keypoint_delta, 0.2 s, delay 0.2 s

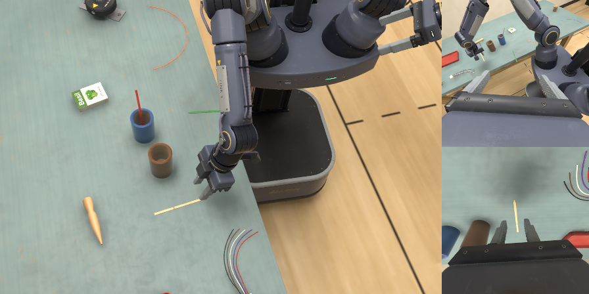R 2 1210 575, -36 92 -13, 34 0 -94, 37. L 427 908 841, -80 59 8, 23 20 95, 110. Camera 1279, 4 87 50, 100 -4 0

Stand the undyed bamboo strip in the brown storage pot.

R498512499 L500500500
